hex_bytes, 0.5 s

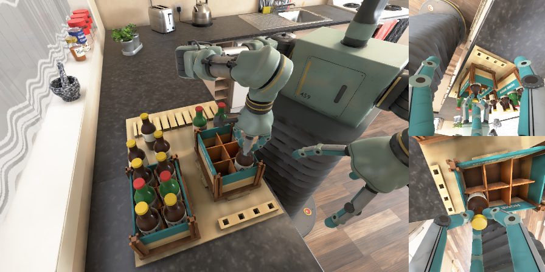R 116 423 357, -1 100 2, 37 -2 93, 18, tips 0 -14 146, 17 10 146, -14 8 146. L 256 366 213, -24 94 23, -27 17 -95, 142, tips 0 82 147, 71 -41 147, -71 -40 147. Base. Camera 607, -1 72 69, 100 2 0

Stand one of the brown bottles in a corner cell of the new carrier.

7FD7FF809800800800F9880071B8648E18858A6729877892800800800800800800000800800800800800800800800800800800800
